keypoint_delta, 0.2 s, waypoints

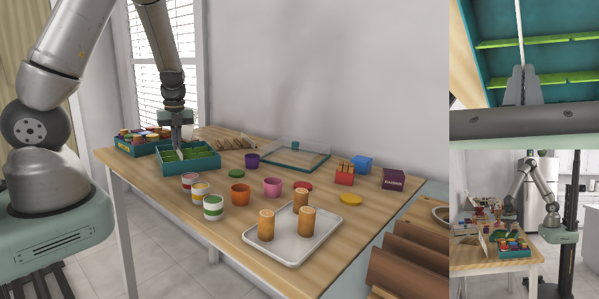R -161 271 866, 0 100 0, 94 0 34, 2. Base. Camera 339, 0 31 95, 100 1 0

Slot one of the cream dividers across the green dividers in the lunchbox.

R500510500504500502496500499 B500501500
